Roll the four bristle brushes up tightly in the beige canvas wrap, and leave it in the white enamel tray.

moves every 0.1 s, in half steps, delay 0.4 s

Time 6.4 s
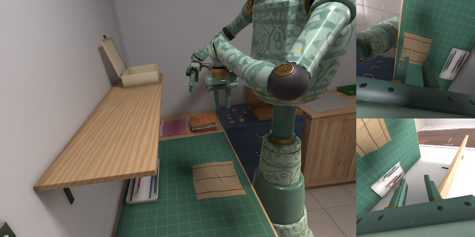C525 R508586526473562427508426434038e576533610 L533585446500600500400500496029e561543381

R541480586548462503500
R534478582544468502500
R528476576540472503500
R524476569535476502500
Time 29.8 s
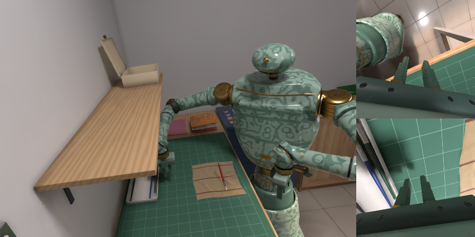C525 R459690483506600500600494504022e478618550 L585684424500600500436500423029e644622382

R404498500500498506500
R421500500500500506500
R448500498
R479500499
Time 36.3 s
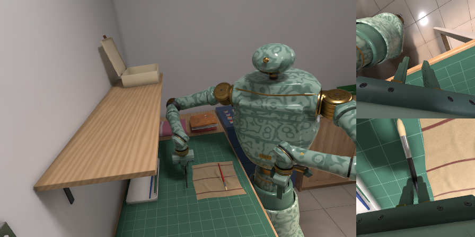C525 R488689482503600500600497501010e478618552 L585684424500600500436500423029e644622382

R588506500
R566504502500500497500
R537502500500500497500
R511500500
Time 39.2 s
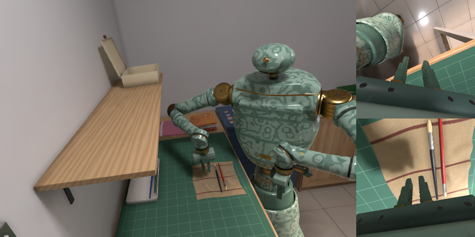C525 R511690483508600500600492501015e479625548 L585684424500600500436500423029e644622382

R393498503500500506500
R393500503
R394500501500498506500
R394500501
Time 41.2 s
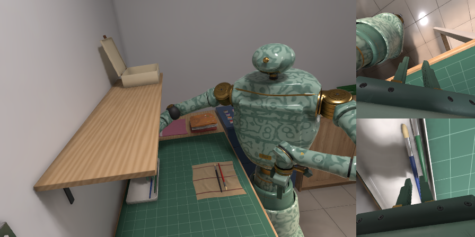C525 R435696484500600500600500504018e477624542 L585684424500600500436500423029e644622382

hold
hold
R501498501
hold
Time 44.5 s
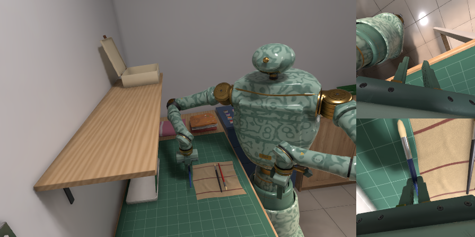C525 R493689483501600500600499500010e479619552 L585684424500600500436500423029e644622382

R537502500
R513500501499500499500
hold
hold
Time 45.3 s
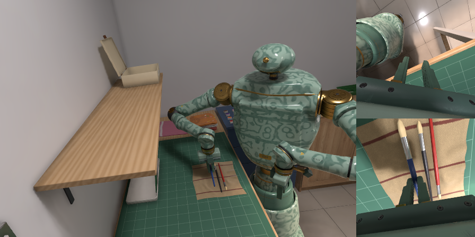C525 R519691482504600500600496501010e479629544 L585684424500600500436500423029e644622382

R501522501
hold
hold
hold
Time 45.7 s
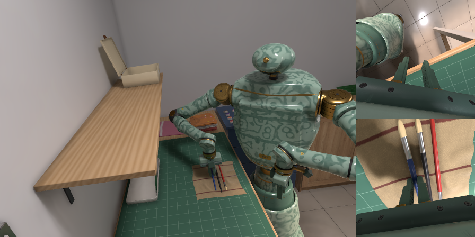C525 R521699483504600500600496501010e481633543 L585684424500600500436500423029e644622382

hold
R500500500500500500510
R500500500500500500505
hold
hold
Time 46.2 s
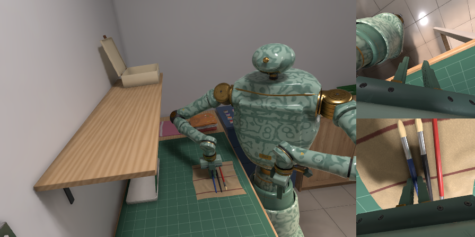C525 R521702483504600500600496501010e481634544 L585684424500600500436500423029e644622382

R501494501
R499464501
R489438503
R459444513501498501500
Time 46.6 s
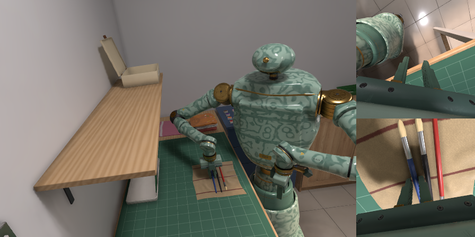C525 R521702483504600500600496501015e481634543 L585684424500600500436500423029e644622382

R428464527
R409484534500496500500
R402496538499496501500
R402498538500496503500
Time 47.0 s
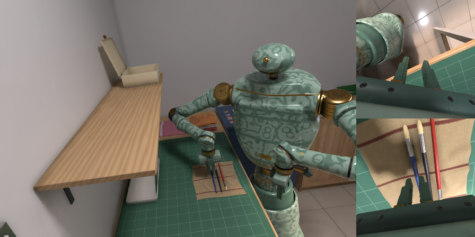C525 R519693483504600500600496501015e480630544 L586684424500600500436500423029e644622382

R402498538500496503500
R401498537500496503500
R401498537500496503500
R402500538500496503500
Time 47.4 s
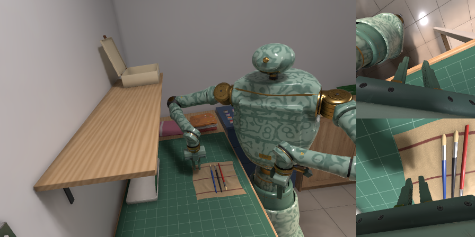C525 R499691491503600500600497504015e480617557 L585684424500600500436500423029e644622382

R402500538500496503500
R402498538500496503500
R402498538500496503500
R404498537500496503500
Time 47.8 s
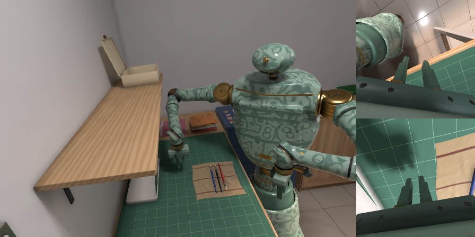C525 R477690499502600500600498507015e482607564 L585684424500600500436500423029e644622382

R407498537501496501500
R421500531501496501500
R438500522500496503500
R467500513
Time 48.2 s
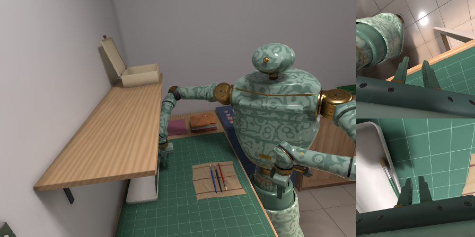C525 R455690507501600500600499510015e483604566 L585684424500600500436500423029e644622382

R490498504
R500498500
hold
R503500494
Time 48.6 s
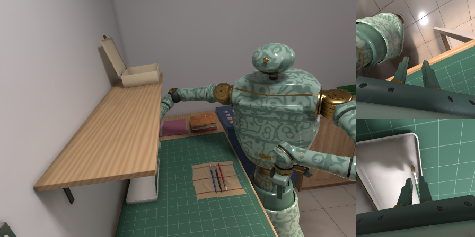C525 R439690513501600500599499513015e482606564 L585684424500600500436500423029e644622382

R503506469
R502512439
R500514421
R500516418
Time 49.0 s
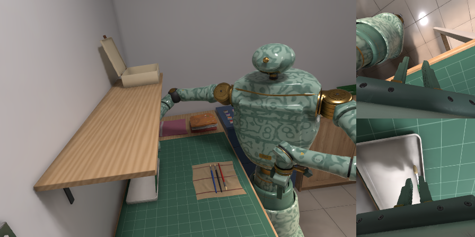C525 R439690513500600500599500513015e482607564 L585684424500600500436500423029e644622382

R502518436
R502520462e493518467
R501524484
R500524497
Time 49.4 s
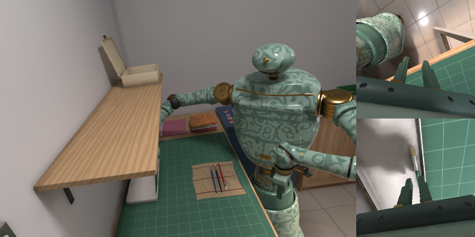C525 R439693500500600500599500513015e479614557 L585684424500600500436500423029e644622382

R500516500
R497506500
R493504499
R487504499
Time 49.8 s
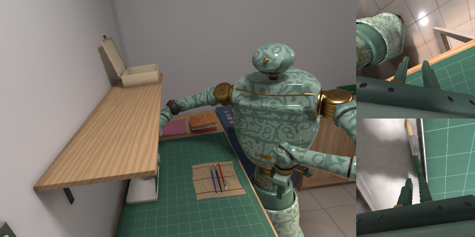C525 R439698492500600500599500513015e477619549 L585684424500600500436500423029e644622382

R487504499
R492502500
R497492500
R503482500
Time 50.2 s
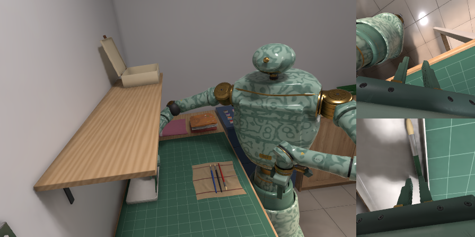C525 R438699492500600500599500513015e477621548 L586684424500600500436500423029e644622382

R516468501
R525462503
R518474504
hold
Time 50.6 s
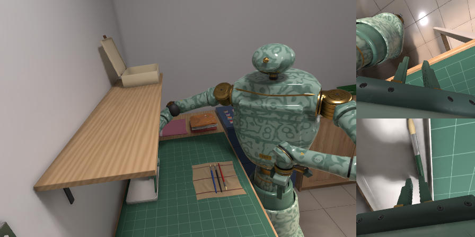C525 R436698492500600500599500513015e477621547 L585684424500600500436500423029e644622382

hold
hold
R499514501
R494528503500502500500
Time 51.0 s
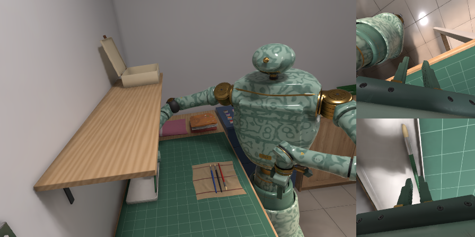C525 R440692493499600500599501513015e477617551 L586684424500600500436500423029e644622382

R497530503
R499524501
R500520500
R501520501
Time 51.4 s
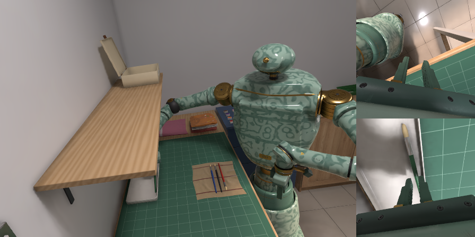C525 R439695493500600500599500512015e477618551 L586684424500600500436500423029e644622382

R501512501
R500504500
hold
hold
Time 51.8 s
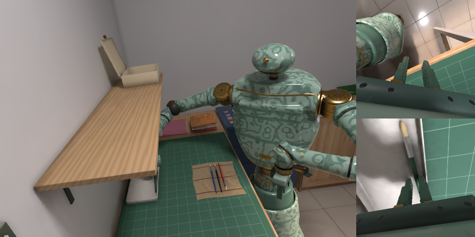C525 R439700493500600500599500512015e478620549 L586684424500600500436500423029e644622382

R500498500500500500485
hold
hold
hold
R501486501
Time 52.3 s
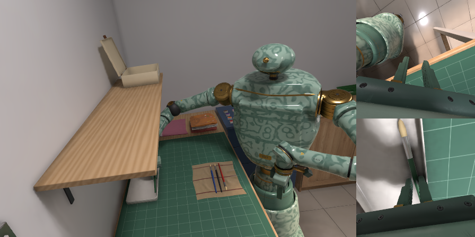C525 R439701493500600500599500512015e478621549 L585684424500600500436500423029e644622382

R501462501
R500448500
R500450500
R499464501
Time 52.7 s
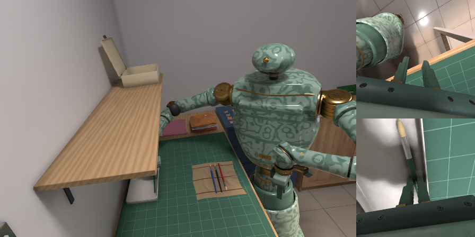C525 R439701493500600500599500512010e478621548 L585684424500600500436500423029e644622382

hold
hold
hold
R535496496500502500500
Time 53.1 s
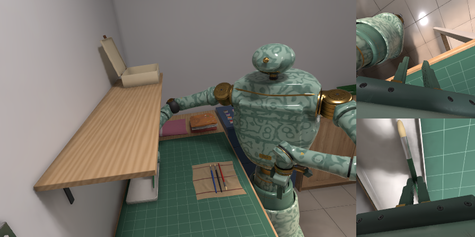C525 R439692493499600500599501512010e477617551 L585684424500600500436500423029e644622382

R572494490500506500500
R593492489500508500500
R602494486499508499500
R606498485500510497500
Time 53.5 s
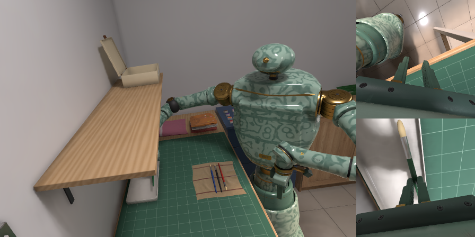C525 R439690493500600500599500512010e477617551 L585684424500600500436500423029e644622382

R608500486500510497500
R608500486500506497500
R608500486500504497500
R608502486
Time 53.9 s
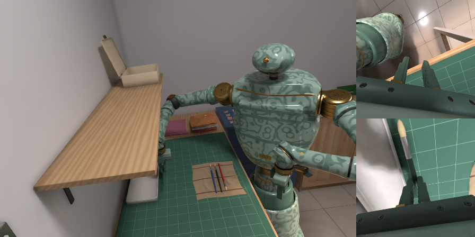C525 R457689490499600500600501507010e479613556 L586684424500600500436500423029e644622382

R608504486
R606506485
R603508485
R588508489
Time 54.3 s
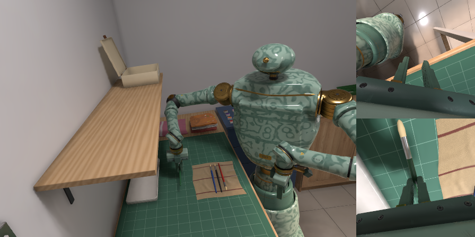C525 R480689487500600500600500501010e479614557 L585684424500600500436500423029e644622382

R568504492500500500500
R538502496e499512476
hold
hold
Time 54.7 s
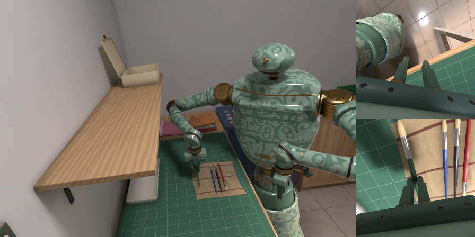C525 R504690484500600500600500501010e478622550 L585684424500600500436500423029e644622382

hold
hold
hold
R508524500
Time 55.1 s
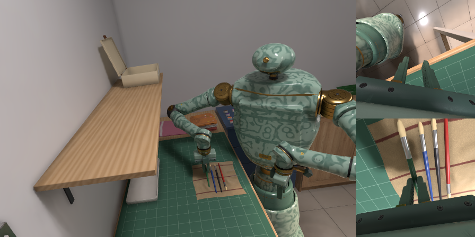C525 R513691482500600500600500501010e478626545 L585684424500600500436500423029e644622382

R514548500
R511550500
R504540501
R501522501
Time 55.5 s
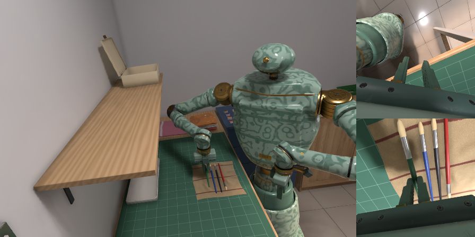C525 R513692482500600500600500501010e478626545 L585684424500600500436500423029e644622382

hold
hold
hold
R500500500
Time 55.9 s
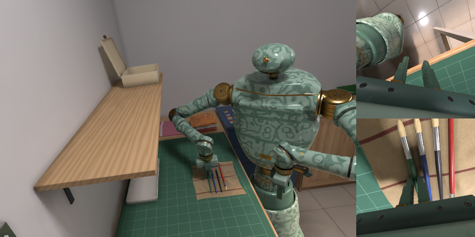C525 R515702482500600500600500501010e480631544 L585684424500600500436500423029e644622382

R500500500500500500510
R500500500500500500505
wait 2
R501490501
R501476501
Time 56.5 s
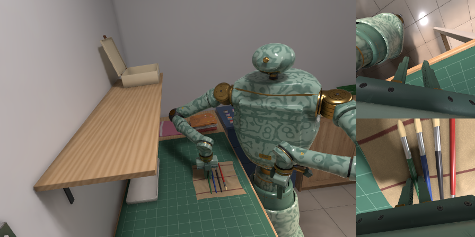C525 R515702482500600500600500501020e480631544 L585684424500600500436500423029e644622382

R489476500
R467486498
R463502500
R476518501
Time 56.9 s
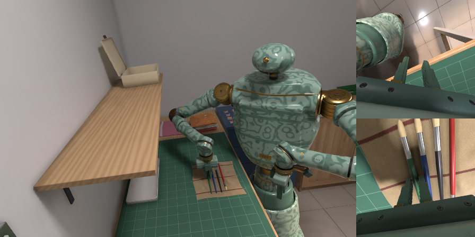C525 R515701483500600500600500501015e480631544 L585684424500600500436500423029e644622382

R493520501
R508510500
R517502500
R520500500
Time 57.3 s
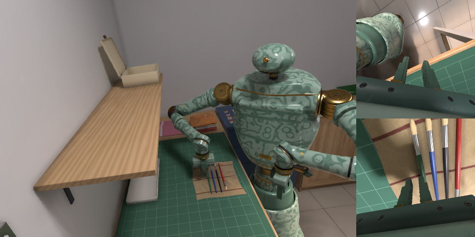C525 R509699482500600500600500501015e479628546 L585684424500600500436500423029e644622382

R521498501
R521498501
R520500500
R520500500
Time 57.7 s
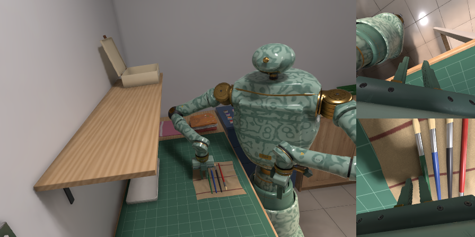C525 R510701482500600500600500501015e480629546 L585684424500600500436500423029e644622382

R520498500
R520498500
R520500500
R518500501
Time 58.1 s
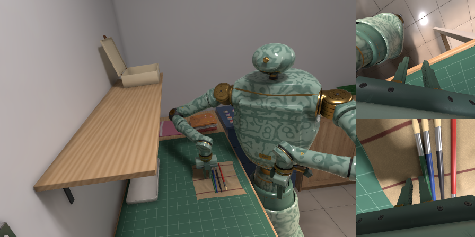C525 R514701482500600500600500501015e480631544 L585684424500600500436500423029e644622382

R516500501
R514500500
R511500500
R507500501
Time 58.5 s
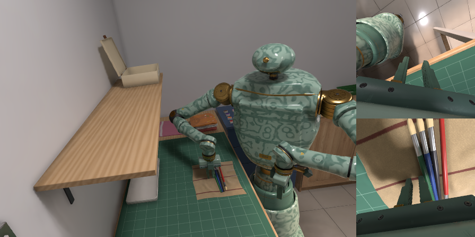C525 R519701482500600500600500501015e481633542 L585684424500600500436500423029e644622382

R504490501
R501472501
R503462500
R511460500
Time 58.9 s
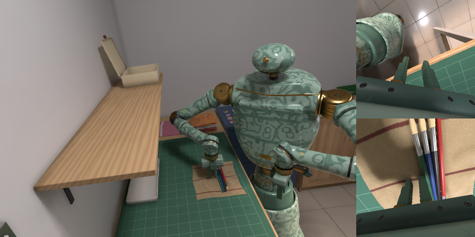C525 R522701482500600500600500501015e481635541 L585684424500600500436500423029e644622382

R511470500
R506486500
R503496500
hold
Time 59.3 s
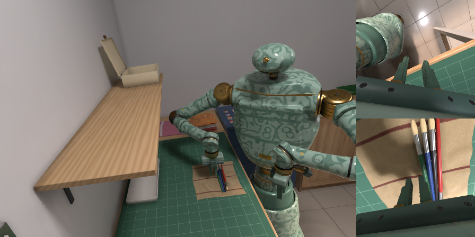C525 R522697483500600500600500501015e480633541 L585684424500600500436500423029e644622382

hold
B500500498
B499502491
B498504481
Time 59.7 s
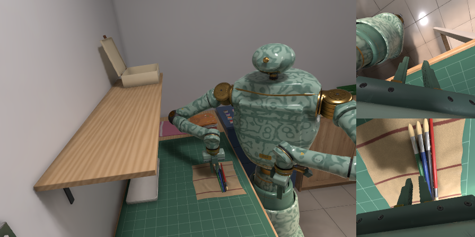C525 R524693483500600500600500501015e480632539 L585684424500600500436500423029e644622382

B498506470
B497508460
B496510452
B496512444
